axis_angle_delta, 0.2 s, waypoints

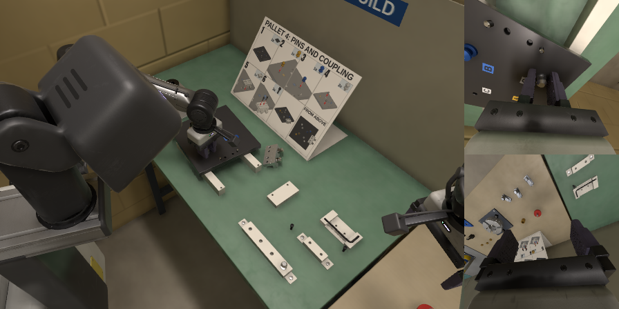R 624 -55 345, 0 0 -100, 0 100 0, 94. L 362 485 63, 0 0 -100, -85 -53 0, 23. Base. Camera 258 -191 847, 17 62 -77, 96 -27 0

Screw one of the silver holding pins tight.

left position: 0.0 0.0 0.0; rotation: -0.02 0.03 -1.00 0.3; gripper: 0.0
base: 0.0 0.0 0.0
